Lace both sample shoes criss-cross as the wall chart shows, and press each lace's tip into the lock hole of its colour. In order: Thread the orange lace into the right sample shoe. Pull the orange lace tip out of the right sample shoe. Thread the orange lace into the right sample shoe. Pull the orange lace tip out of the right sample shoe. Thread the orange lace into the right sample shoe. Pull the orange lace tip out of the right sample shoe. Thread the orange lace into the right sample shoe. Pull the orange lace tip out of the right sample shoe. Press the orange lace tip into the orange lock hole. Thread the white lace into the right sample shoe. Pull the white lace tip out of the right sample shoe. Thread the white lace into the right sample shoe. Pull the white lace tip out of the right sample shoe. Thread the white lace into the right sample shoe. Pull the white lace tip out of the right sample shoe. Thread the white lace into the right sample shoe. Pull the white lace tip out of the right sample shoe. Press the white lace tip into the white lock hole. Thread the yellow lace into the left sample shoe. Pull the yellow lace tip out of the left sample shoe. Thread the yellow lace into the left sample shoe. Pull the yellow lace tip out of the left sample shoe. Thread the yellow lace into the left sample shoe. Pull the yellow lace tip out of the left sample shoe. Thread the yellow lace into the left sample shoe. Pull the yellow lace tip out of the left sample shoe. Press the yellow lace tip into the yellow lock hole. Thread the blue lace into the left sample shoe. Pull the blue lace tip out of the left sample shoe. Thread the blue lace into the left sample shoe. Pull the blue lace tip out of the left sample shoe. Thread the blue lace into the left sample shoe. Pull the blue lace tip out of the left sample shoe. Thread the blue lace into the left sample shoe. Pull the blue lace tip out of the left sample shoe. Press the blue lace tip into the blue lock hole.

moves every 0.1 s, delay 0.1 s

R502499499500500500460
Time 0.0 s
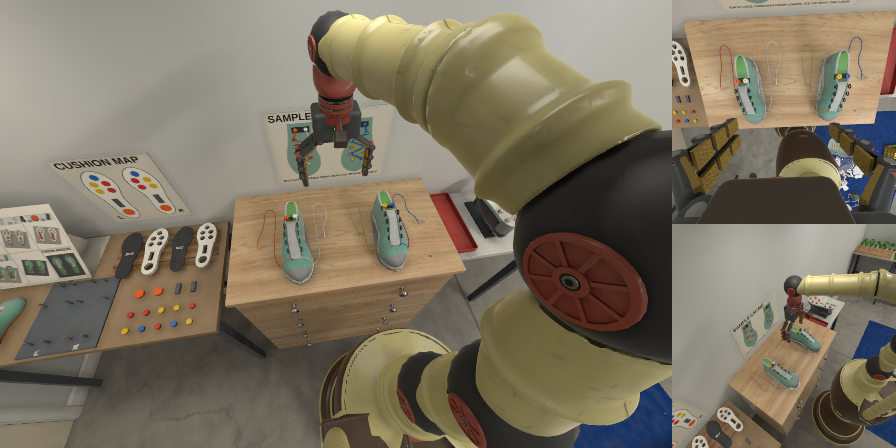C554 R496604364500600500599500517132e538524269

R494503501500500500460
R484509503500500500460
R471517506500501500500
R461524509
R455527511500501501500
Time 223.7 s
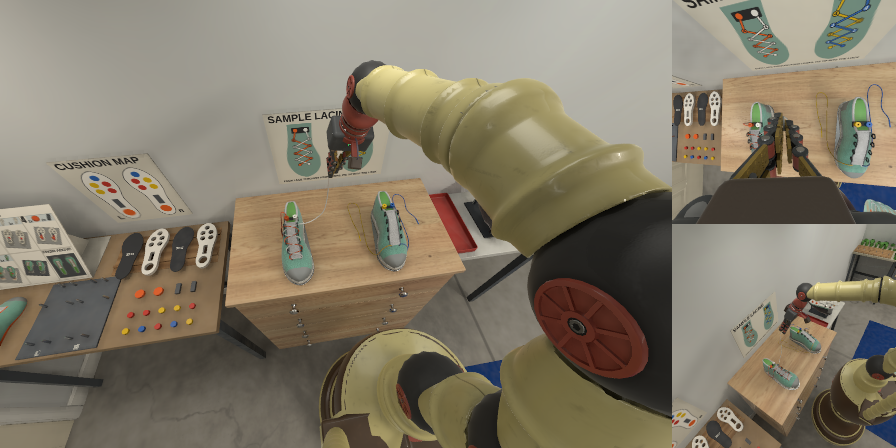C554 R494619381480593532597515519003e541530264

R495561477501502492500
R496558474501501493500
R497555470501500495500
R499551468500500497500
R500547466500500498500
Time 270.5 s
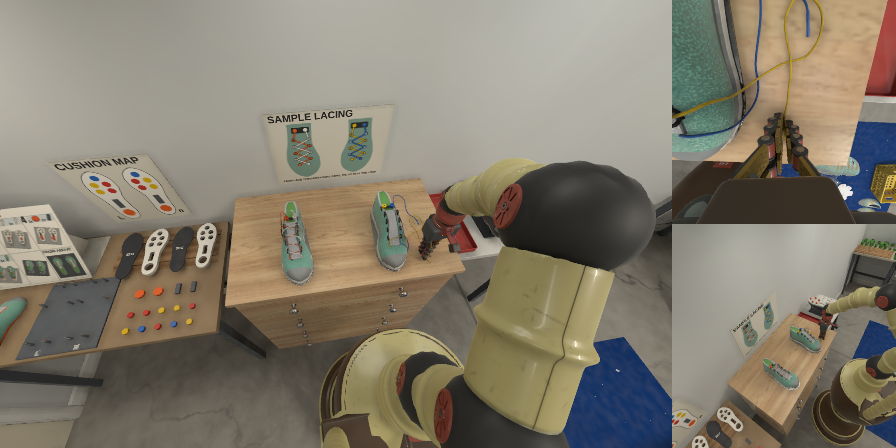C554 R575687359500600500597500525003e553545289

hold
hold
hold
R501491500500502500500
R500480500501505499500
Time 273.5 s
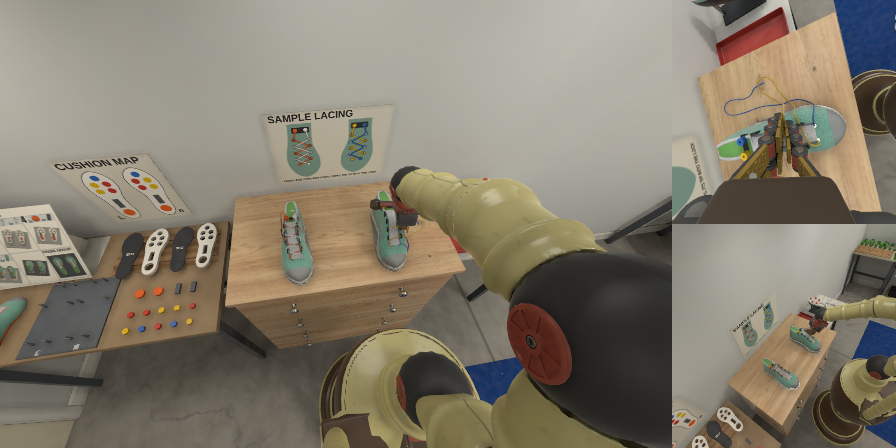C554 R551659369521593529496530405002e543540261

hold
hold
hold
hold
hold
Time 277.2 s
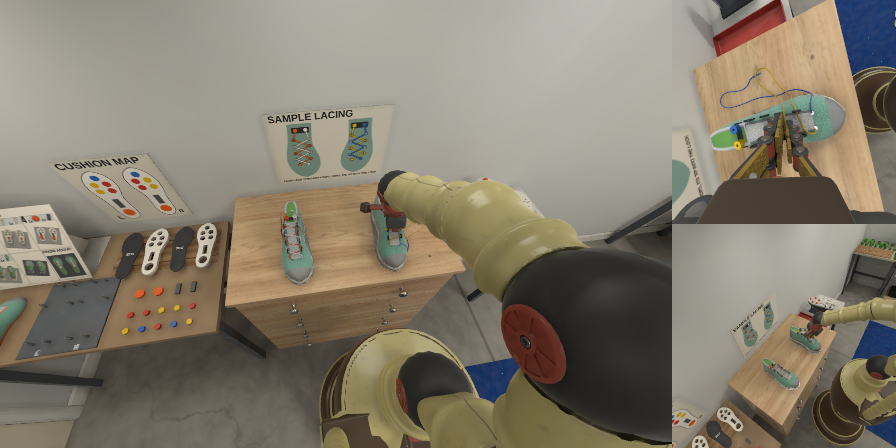C554 R545661368522593529496530405007e542540262

hold
R501498499
R497491497500500497500
R493484495500499491500
R489486495500498480500
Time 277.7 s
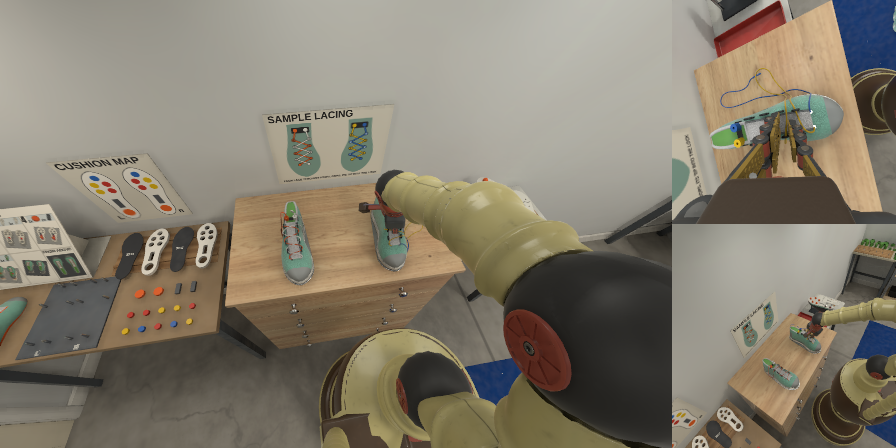C554 R543658367527592529498530405013e542540261

R487494497499497471500
R487498501499497468500
R489499503499498471500
R493500502499499481500
R497501500500499491500
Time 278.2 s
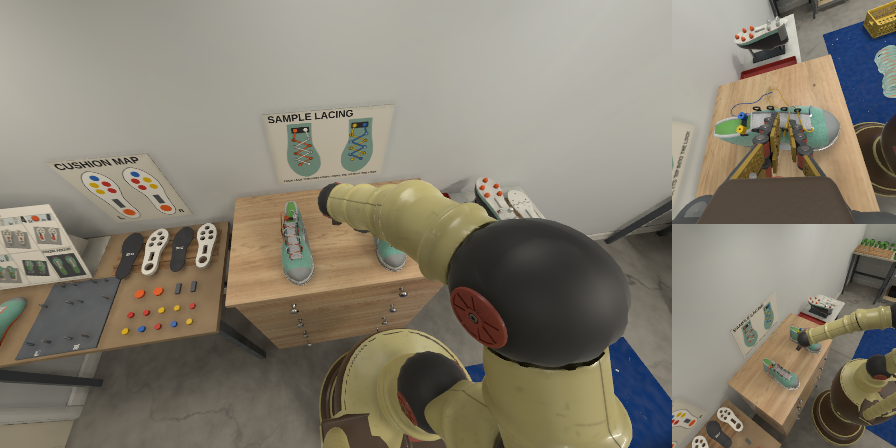C554 R537657366564571529515526405013e535545273

hold
R502500497500500500500
hold
hold
hold
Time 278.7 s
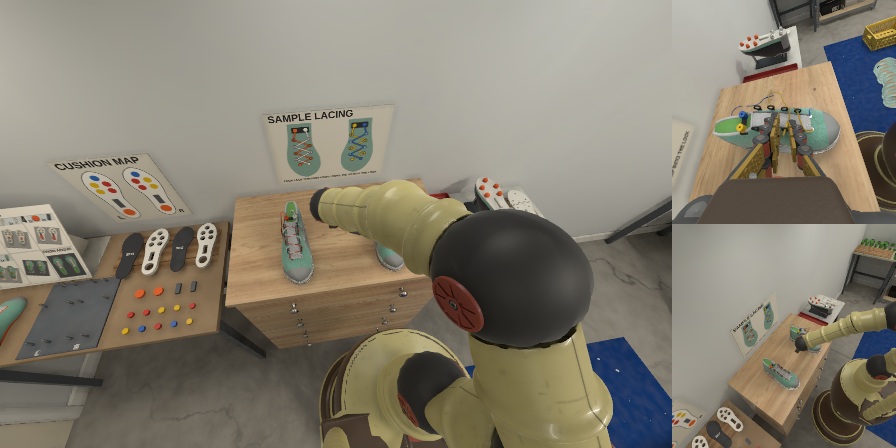C554 R537657367566569529515526405013e533545275

hold
hold
R499502500500505496500
R497505502499510492500
R495508504499513489500
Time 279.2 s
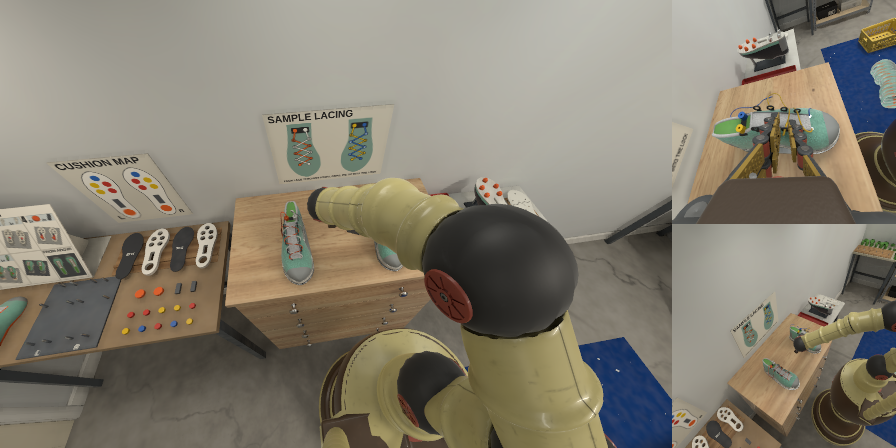C554 R535658367571566525510525404013e529547281

R495508505499513488500
R497508504500512488500
R498507502500510489500
R502506500500507492500
R505505500501504496500
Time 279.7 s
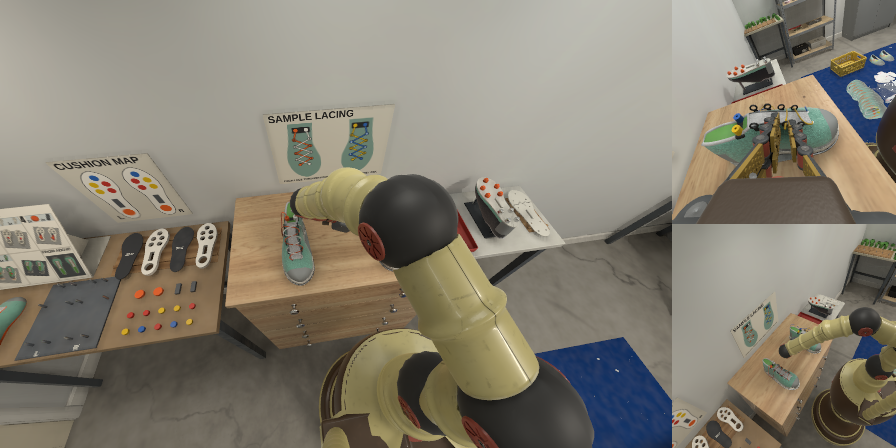C554 R534662368586551508496523403013e518557297

R508504500501502498500
R508503499
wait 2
R502499500
hold
R502499500500500500494
R501499500500500500494
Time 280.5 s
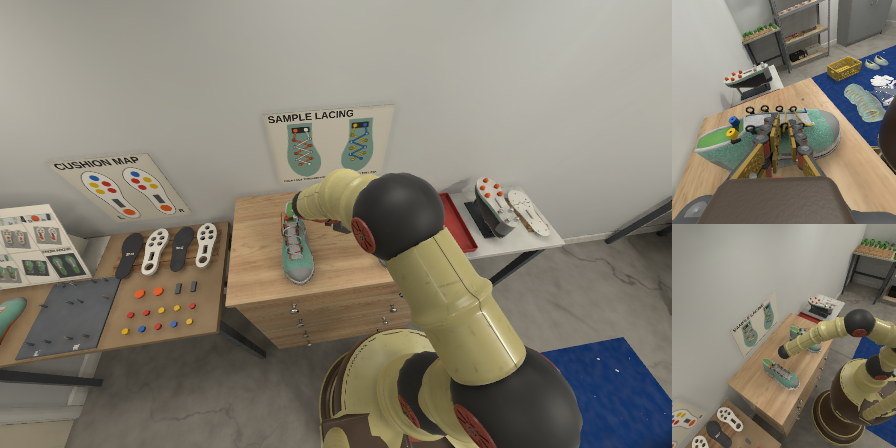C554 R536664369587549507494524403013e518558299

R501498500500500501494
R499497500
R497495500500499500490
R494495501
R490495500
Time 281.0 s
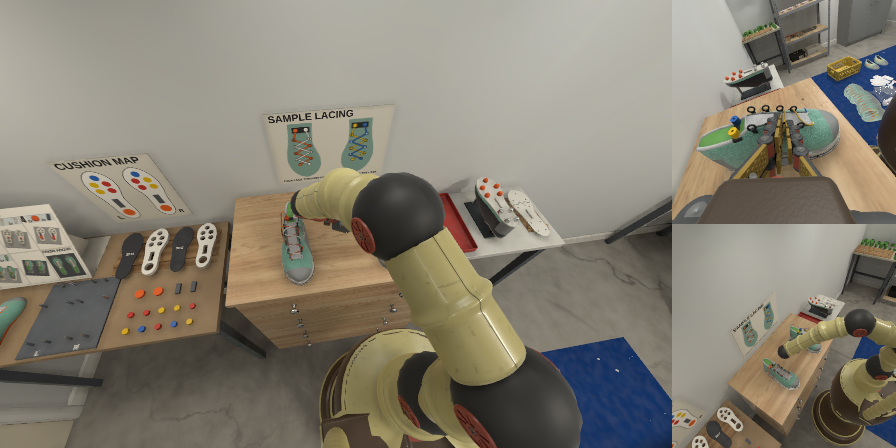C554 R534663369587550507495523403004e517558299

R486495501
R484495501
R490497500
hold
hold
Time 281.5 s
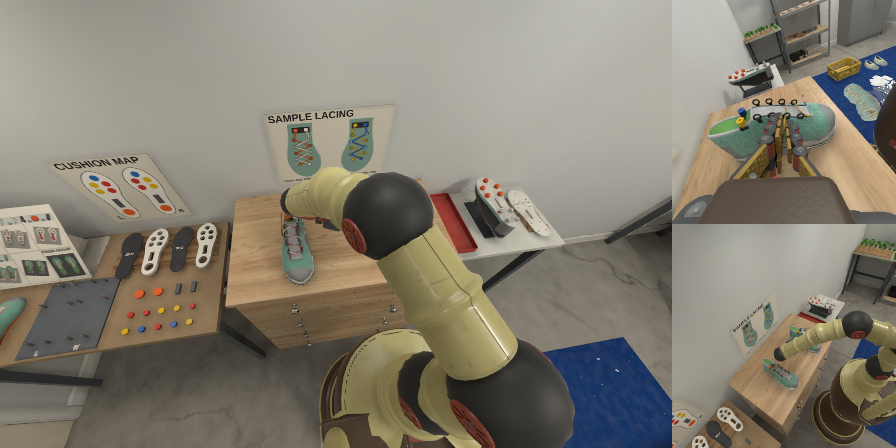C554 R529661369587549507495523403003e515558299

hold
hold
R491489498499492506500
R480479496497484511500
R475465493493478513500
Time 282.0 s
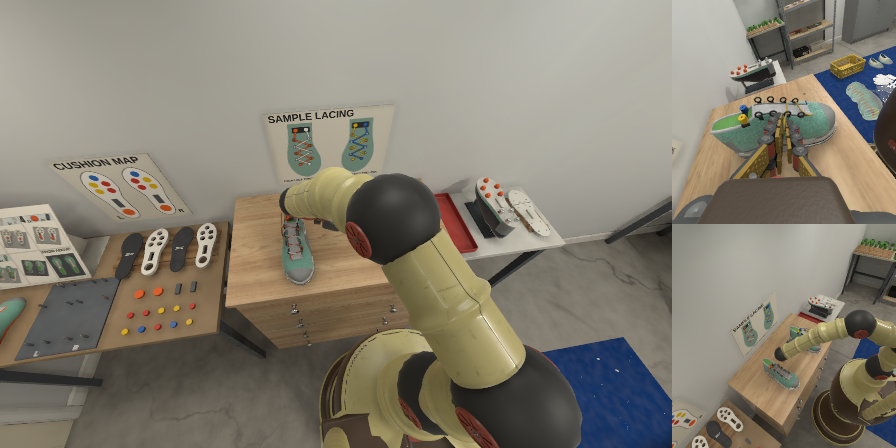C554 R525658368582556516504522402003e519553291

R476458492488476511500
R477448495483475508500
R478442496480474505500
R480439496479474503500
R481439495479473502500
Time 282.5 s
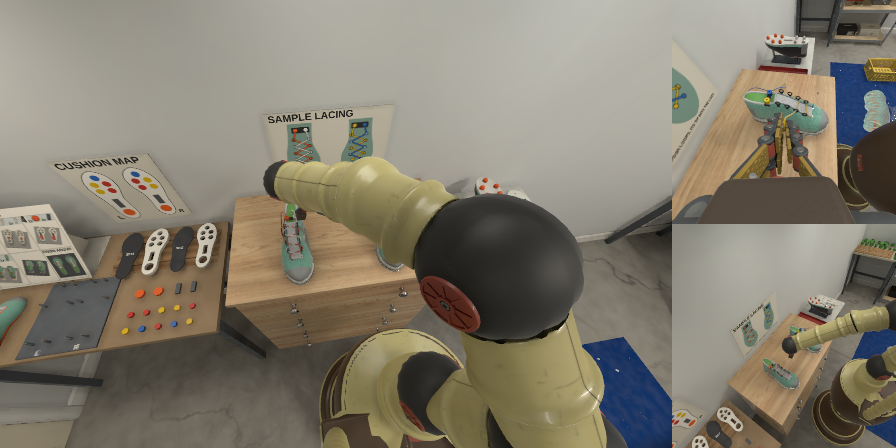C554 R512632366562572530546497411003e531539272

R481438494480472501500
R481437494482470501500
R481438494484470501500
R481438495485469500500
R481438495486469500500
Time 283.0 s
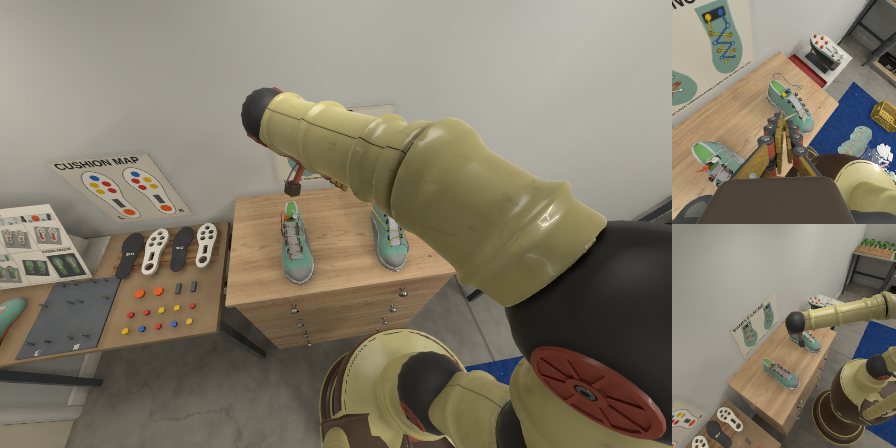C554 R502600363543583534584476452003e540531261

R481439495488468500500
R482441496490469500500
R484446497492471499500
R487460506494478499500
R491475517497486499500
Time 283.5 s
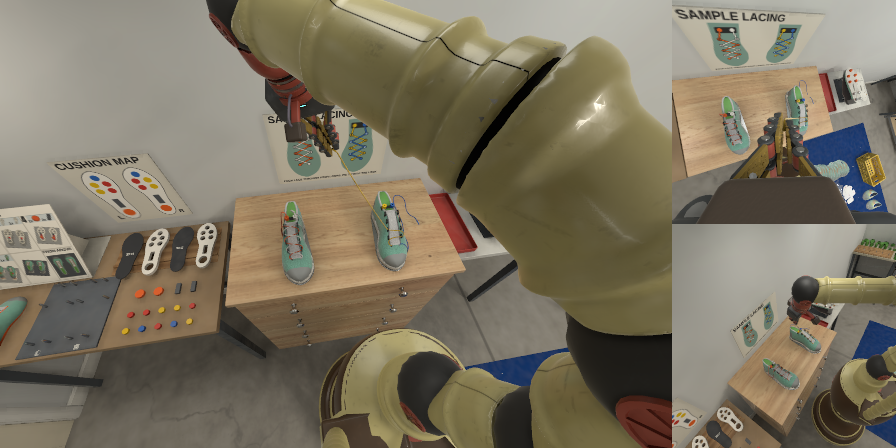C554 R492572362525589538596471504003e543528258

R494490527498493500500
R497501530
R502512528500500501500
R506522522501500502500e494506510
R513536513501499504500
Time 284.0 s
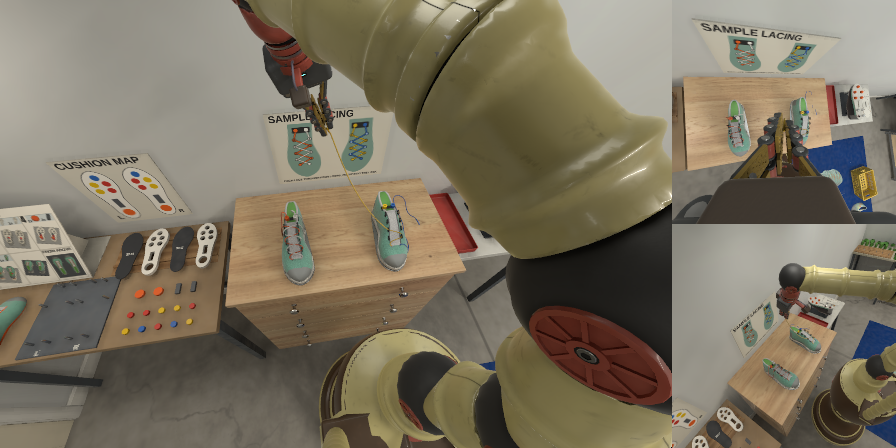C554 R491574374522590537595472510003e538528265

R519549506500499506500
R522558504499499508500
R522562504499499508500
R522564505499499508500
R522564505499499508500
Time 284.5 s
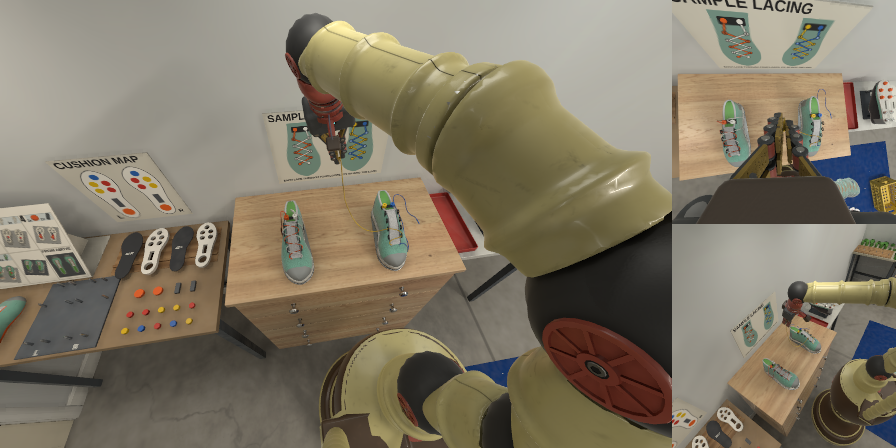C554 R500603379511593536598484513003e541530262

R522564504499499508500
R522564502499499507500
R522564497500499506500
R521563491500499506500
R520559484500499505500
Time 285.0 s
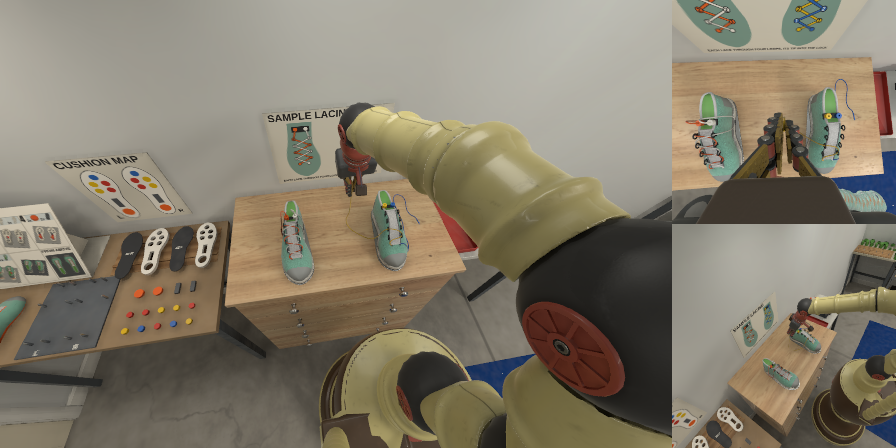C554 R510636379498594534599496516003e542534263

R518554478499500504500
R516549472
R515547468
R514544465
R513543463
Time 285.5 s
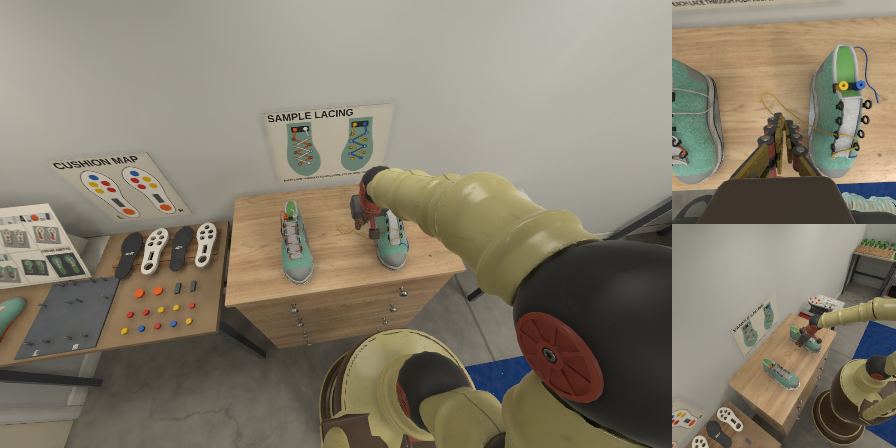C554 R518662366495594534599500516003e543537260

R513542463
R513540464
R511532468
R509524471
R507514474
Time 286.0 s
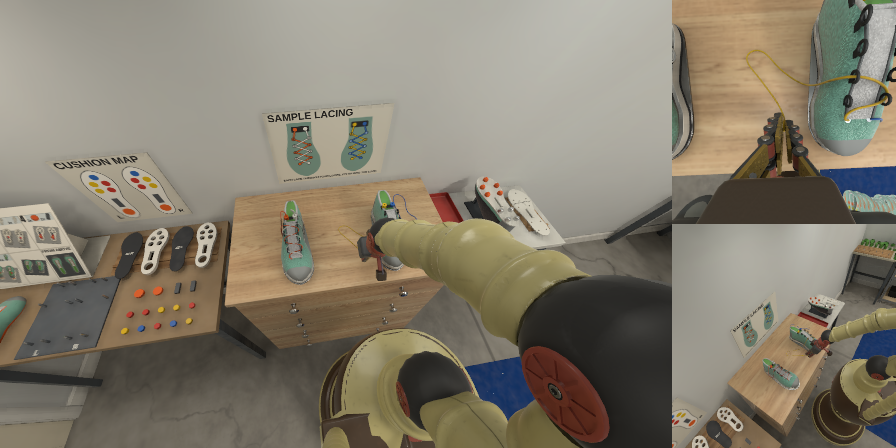C554 R523680349495594534599499516003e543540256

R506508476500500500514
R504503485499500500512
hold
hold
hold
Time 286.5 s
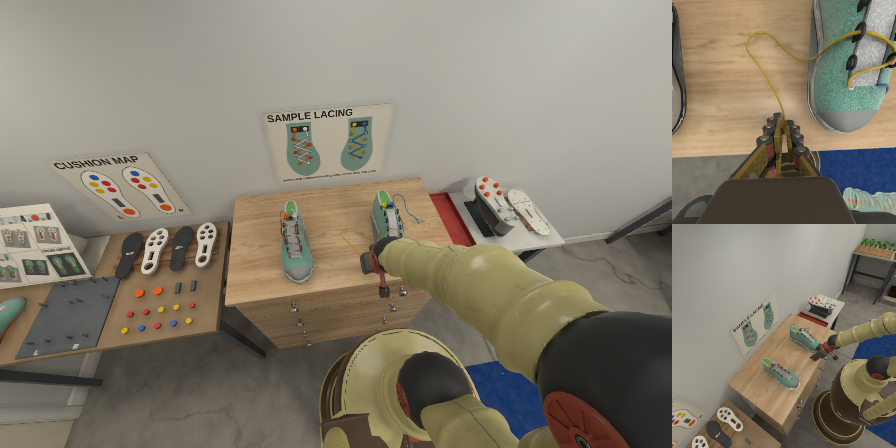C554 R524682343495594534599499516011e544540252

R502500501
R502499501499500500500
R501498508491500499500
R499497516483500498500
R498497522478500497500
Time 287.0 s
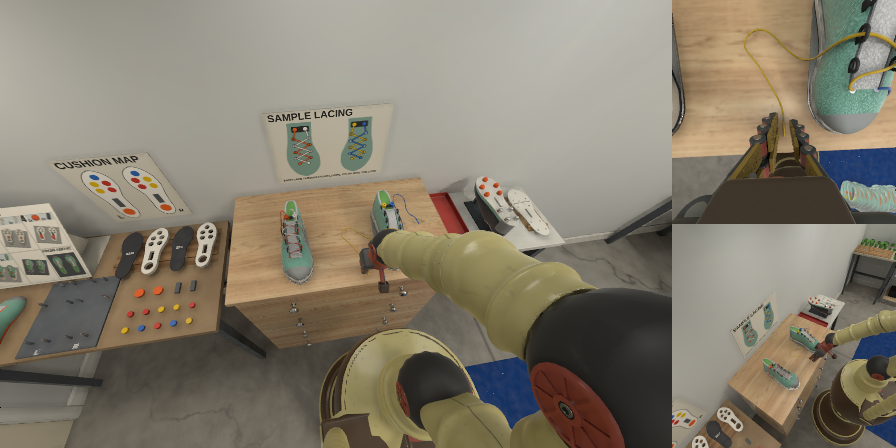C554 R523682346497597523599500516018e542539262

R497498521478500497500
R499499515485500498500
R501501507492500499500
hold
R502499498
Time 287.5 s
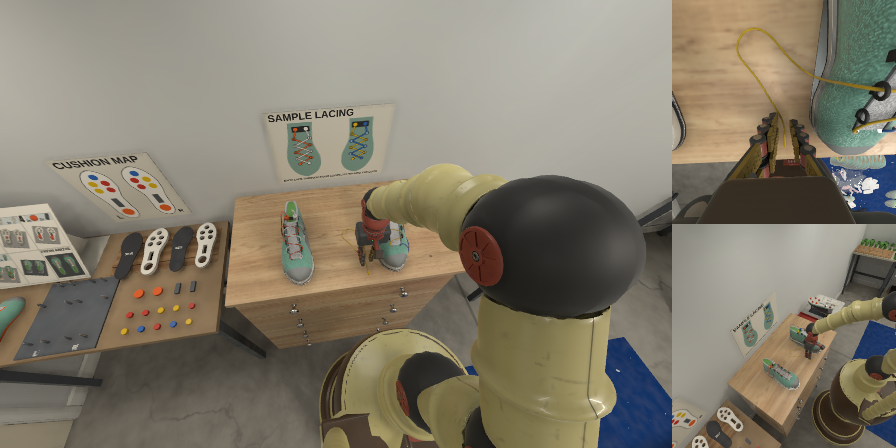C554 R523682351500600499599500516018e539540278

hold
hold
hold
hold
R502504494500496500500
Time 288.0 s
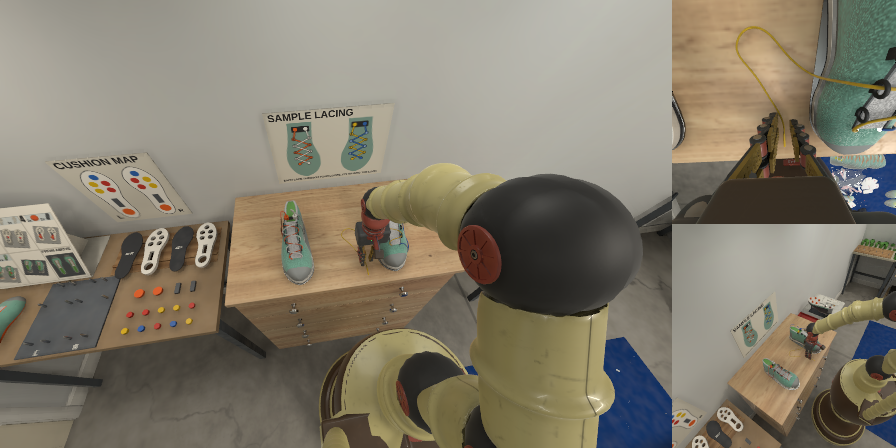C554 R523682351500600500599500516018e539540279

R502509489500493500500
R502512490500494500500
R502509496
R502505499
R501503500
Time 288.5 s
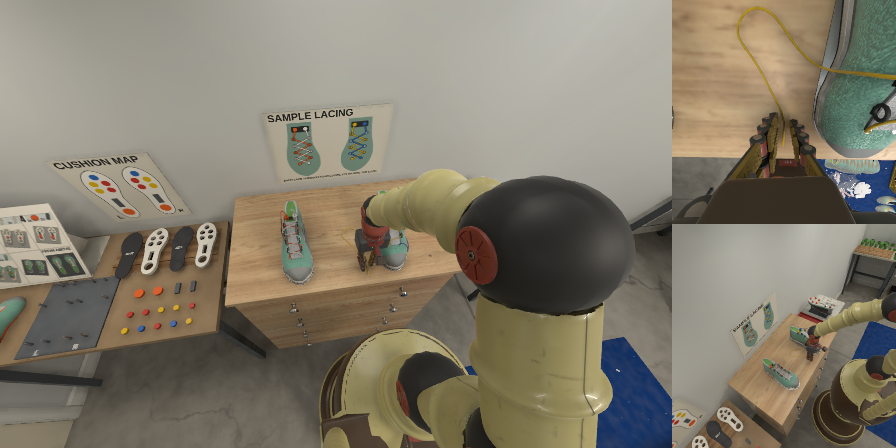C554 R523686348500600500597500523018e539541279

R501503500500500500491
R501503500500500500491
R501503500500500500491
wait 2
R502503500500500500492
R502502500500500500491
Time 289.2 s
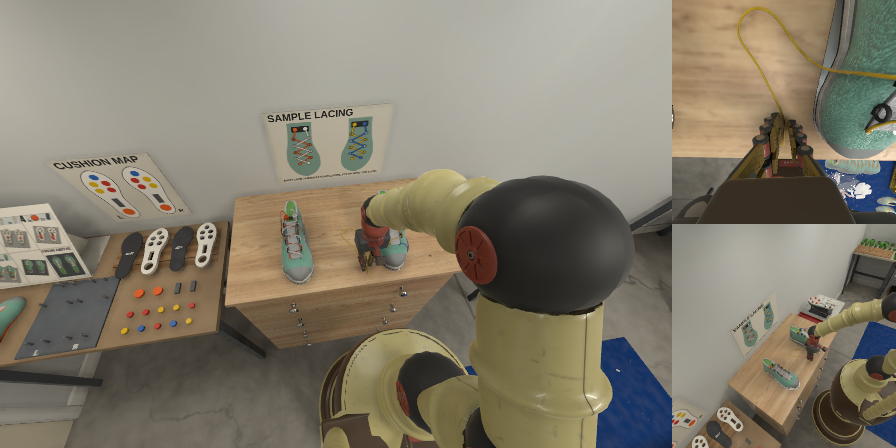C554 R523686348500600500597500523006e539541279

hold
hold
hold
hold
hold
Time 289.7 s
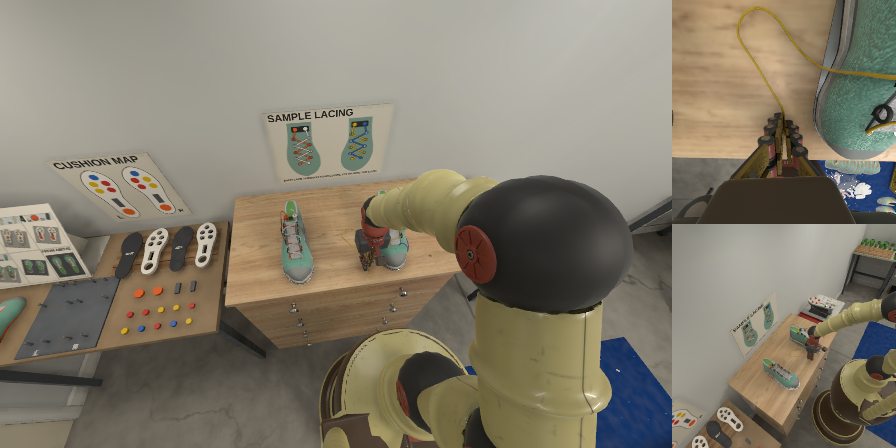C554 R523686348500600500597500523002e539541279

hold
hold
R502490500500499500500
R503479501501496501500
R504472506503485503500
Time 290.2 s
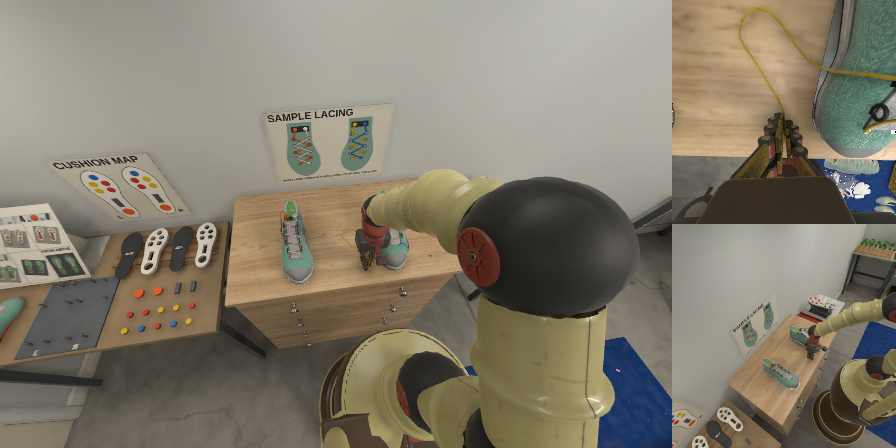C554 R523682348500600501597500525002e540539276

R507472509504475504500
R508473512506468505500
R508473514507466504500
R508475514509466504500
R507476514509466503500
